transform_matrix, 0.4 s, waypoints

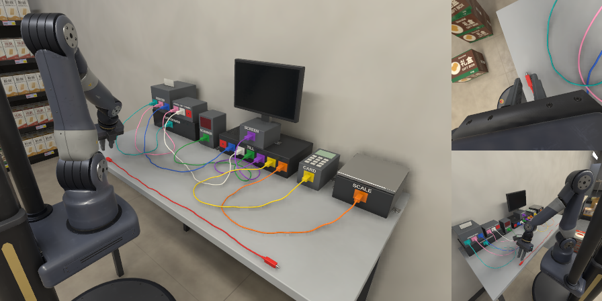R 253 269 69, 4 48 -88, 100 -8 0, 23. Base. Camera -183 -790 551, 66 61 -44, 67 -74 0
matrix: 0.069 0.997 0.037 0.253 0.876 -0.078 0.476 0.269 0.477 0.000 -0.879 0.069; gripper: 0.023
base: 0.000 0.000 0.000

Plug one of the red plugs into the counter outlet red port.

matrix: -0.013 1.000 -0.009 0.251 0.882 0.016 0.470 0.259 0.470 -0.002 -0.883 0.052
